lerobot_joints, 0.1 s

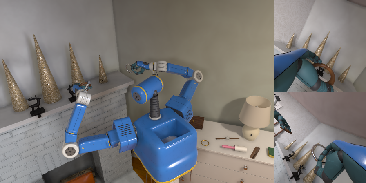R joints 95 85 -31 130 84 -49 53, 405 -30 871, 54 53 -65, 46 46 76, 0, tips 18 37 105, 19 53 107, 6 45 62. L joints 31 81 47 125 83 -92 105, 402 340 870, 67 -67 -31, -73 -68 -9, 78, tips 15 0 125, 21 -88 126, 4 -98 125. Torso joints 942. Base. Camera -907 623 1550, 77 -40 -50, -49 -87 -6
{"right_j1.pos": 94.6, "right_j2.pos": 84.9, "right_j3.pos": -30.5, "right_j4.pos": 130.3, "right_j5.pos": 84.1, "right_j6.pos": -48.9, "right_j7.pos": 53.1, "right_grip.pos": 0, "right_thumb_x.pos": 17.8, "right_thumb_y.pos": 37.2, "right_thumb_z.pos": 105.3, "right_index_x.pos": 19.2, "right_index_y.pos": 53.3, "right_index_z.pos": 107.5, "right_middle_x.pos": 6.5, "right_middle_y.pos": 45.3, "right_middle_z.pos": 62.4, "left_j1.pos": 31.5, "left_j2.pos": 81.2, "left_j3.pos": 47.4, "left_j4.pos": 125.1, "left_j5.pos": 83.3, "left_j6.pos": -92.1, "left_j7.pos": 105.3, "left_grip.pos": 82, "left_thumb_x.pos": 15.0, "left_thumb_y.pos": 0.4, "left_thumb_z.pos": 124.5, "left_index_x.pos": 21.1, "left_index_y.pos": -88.2, "left_index_z.pos": 125.7, "left_middle_x.pos": 4.1, "left_middle_y.pos": -98.1, "left_middle_z.pos": 125.2, "t1.pos": 941.6, "forward.pos": 0.0, "left.pos": 0.0, "turn_left.pos": 0.0}

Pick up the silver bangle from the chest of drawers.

{"right_j1.pos": 94.2, "right_j2.pos": 85.4, "right_j3.pos": -30.3, "right_j4.pos": 130.3, "right_j5.pos": 84.4, "right_j6.pos": -48.5, "right_j7.pos": 52.8, "right_grip.pos": 0, "right_thumb_x.pos": 18.8, "right_thumb_y.pos": 47.3, "right_thumb_z.pos": 101.2, "right_index_x.pos": 22.1, "right_index_y.pos": 39.6, "right_index_z.pos": 96.5, "right_middle_x.pos": 6.5, "right_middle_y.pos": 45.4, "right_middle_z.pos": 62.3, "left_j1.pos": 31.6, "left_j2.pos": 81.6, "left_j3.pos": 47.1, "left_j4.pos": 125.3, "left_j5.pos": 83.3, "left_j6.pos": -91.9, "left_j7.pos": 105.7, "left_grip.pos": 66, "left_thumb_x.pos": 14.9, "left_thumb_y.pos": -5.6, "left_thumb_z.pos": 125.0, "left_index_x.pos": 21.1, "left_index_y.pos": -88.0, "left_index_z.pos": 125.7, "left_middle_x.pos": 4.3, "left_middle_y.pos": -91.3, "left_middle_z.pos": 125.2, "t1.pos": 941.6, "forward.pos": 1.0, "left.pos": 8.6, "turn_left.pos": 1.5}
